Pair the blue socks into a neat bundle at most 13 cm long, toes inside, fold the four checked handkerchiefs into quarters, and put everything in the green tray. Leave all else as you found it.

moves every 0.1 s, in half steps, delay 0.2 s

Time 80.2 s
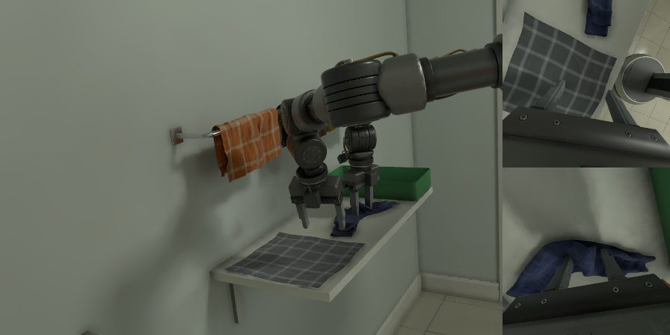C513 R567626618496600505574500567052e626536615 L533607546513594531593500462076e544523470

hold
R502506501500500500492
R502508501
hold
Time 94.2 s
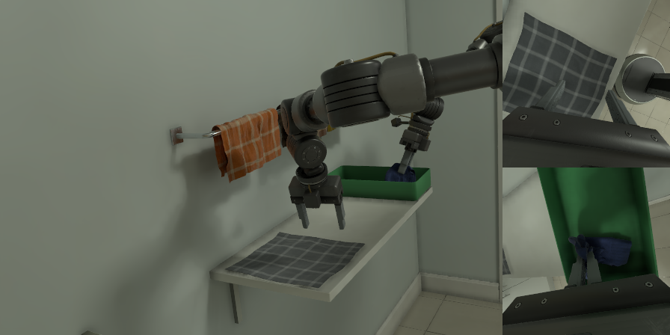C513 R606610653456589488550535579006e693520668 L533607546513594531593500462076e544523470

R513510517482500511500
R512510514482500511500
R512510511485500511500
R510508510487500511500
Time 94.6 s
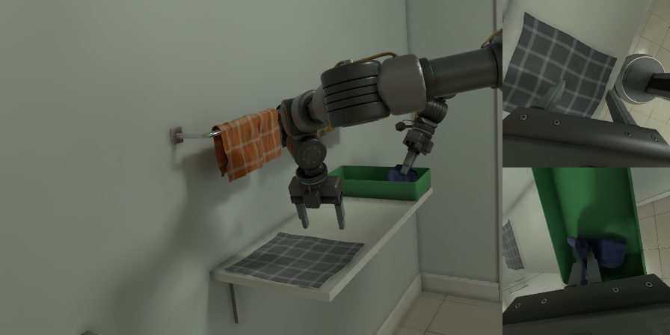C513 R609612656449583477547549573006e699524669 L533607546513594531593500462076e544523470

R509504509490500507500
R505504506492500504500
hold
hold
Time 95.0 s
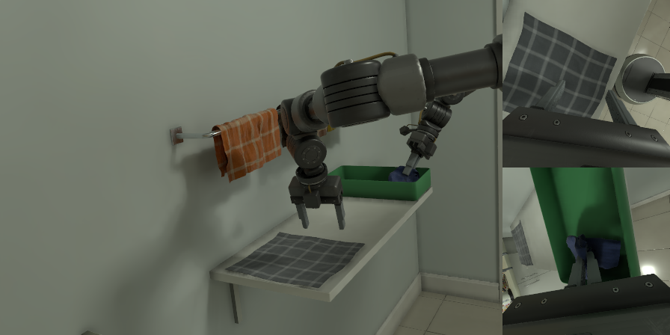C513 R610614658444578470544558569006e703527669 L533607546513594531593500462076e544523470

hold
hold
R503502502
R506506505
R509506504
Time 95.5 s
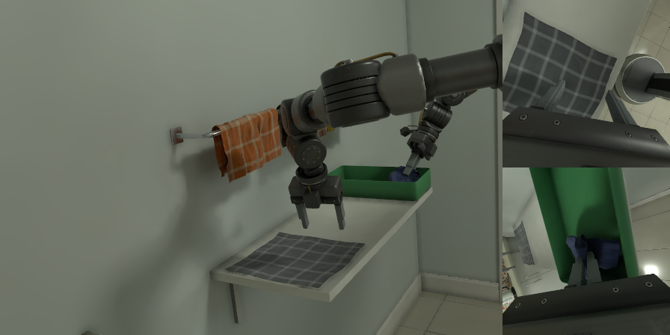C513 R611614659444577470544559568006e703527669 L533607546513594531593500462076e544523470

R509506504500500500513
hold
hold
hold
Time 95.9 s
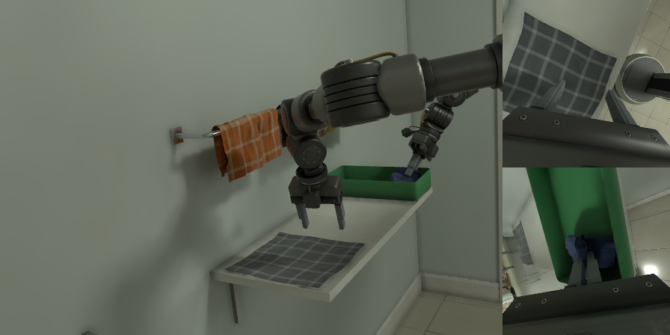C513 R612615660444577470544558569012e704528669 L533607546513594531593500462076e544523470

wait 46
R500498500500500500507
R503494502
R506490505500500500509
R512484507
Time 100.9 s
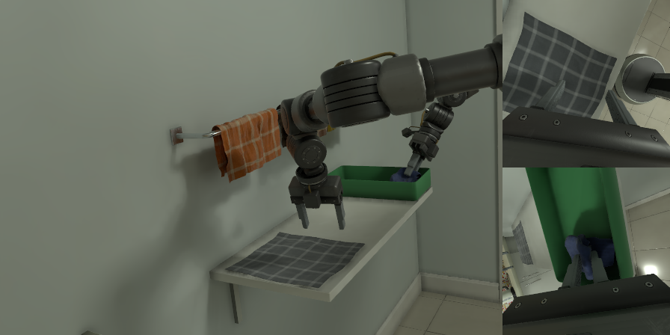C513 R612615660444577470544558568021e704528669 L533607546513594531593500462076e544523470

R517476507500500500503e520480503
R522468511e525474503
R523466512
R519472509502498497500
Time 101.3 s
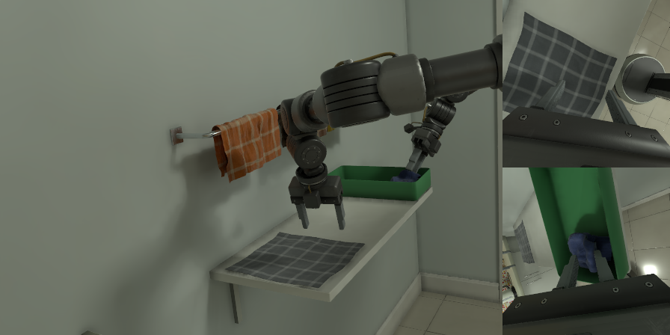C513 R616611662444577470544558568031e708524670 L533607546513594531593500462076e544523470

R510482503504498491500
R506482499507496483500
R505478496511494478505
R506472495513494475500
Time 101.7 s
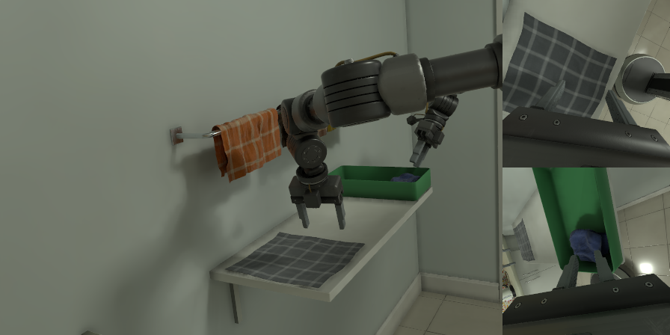C513 R618606663448580471545555570031e710521670 L533607546513594531593500462076e544523470

R509468494514494473508
R511466495516492472500
R509466494514492471503
R509466491512494469500
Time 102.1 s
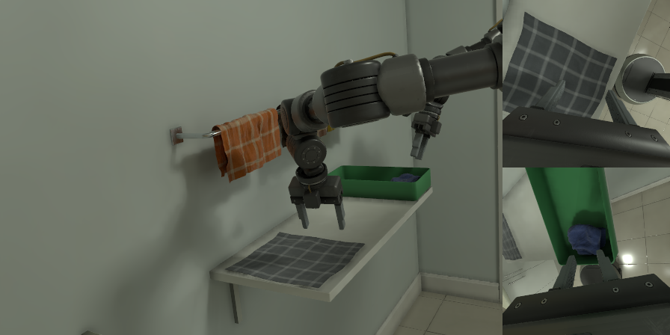C513 R620600662466591478551538578039e701512670 L533607546513594531593500462076e544523470

R508464489511494468500
R508462486508494469500e428452480
R506462482505494469504e424452475
R504464481504496471500
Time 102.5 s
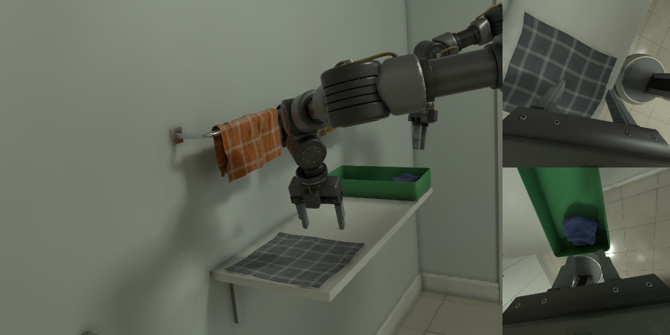C513 R622592660487598484553520582042e689503667 L533607546513594531593500462076e544523470

R503470482503498475500
R502478487503498482500
R500486490502498487500
R502492494
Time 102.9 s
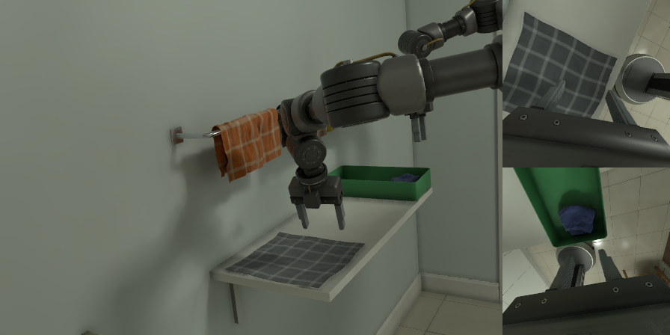C513 R623586656505599487554509584046e677496662 L533607546513594531593500462076e544523470

hold
hold
hold
R498494503502496501500 L505488506502502504497
R496484505504490505500 L511476515502504507496
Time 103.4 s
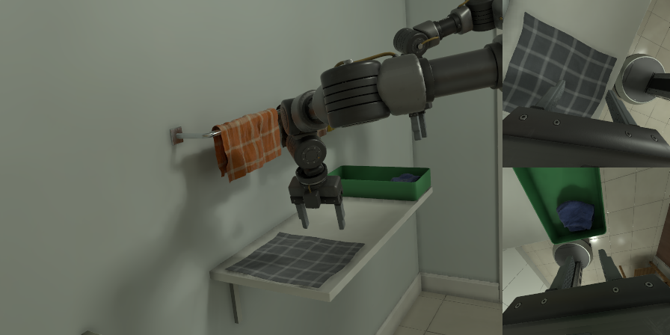C513 R623585656508599487554507584046e675495661 L533607546513594531593500462076e544523470

R494472508507482508500 L517460525503506510500
R495464511510478510500 L524450532505508511496
R492458514512474511500 L526440539507508515500
R491454516513472512500 L531436542507510518497
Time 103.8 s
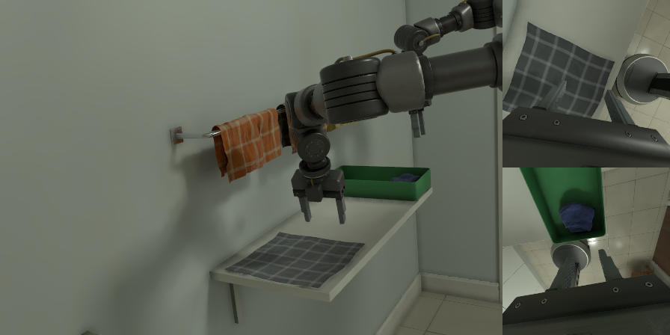C513 R622581657505599491546506589046e677492661 L535601550509594532591505459068e544520470

R488452516515472513500 L531434545507510518500
R488452516514470515500 L531434550508510516497
R488454516512470514500 L531436550508510516500e505458534
R490456517513470512500e524472498 L531438550507510518497
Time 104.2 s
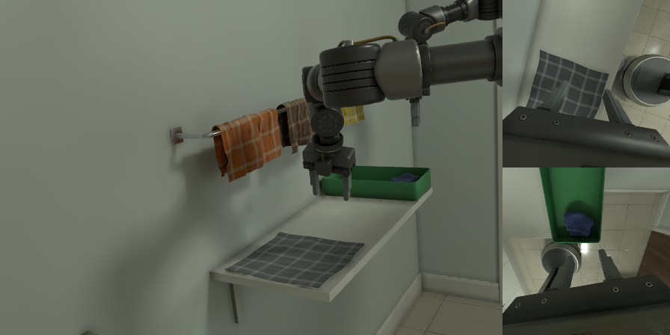C513 R620572660497600501528500596046e681486661 L542588559500593537587518454062e544513474

R488456516516472512500e522468496 L530438551505510516500
R488454516516472512500e522470496 L530438551508508513500
R488456516517472510500e521476495 L531440552509506511500
R490452517519470509500 L532434555509502511496
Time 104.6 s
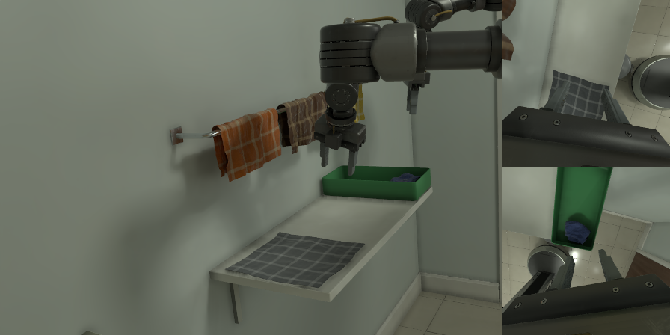C513 R617562663487599509507492599046e686480661 L548575569492591541581530449059e546504482

R491450519520472507500 L530430557509502511500
R491450519520472507500 L532430558509502511500
R491448519520472507500 L531430560510502510500
R491448516520472507500 L530430561510500510497
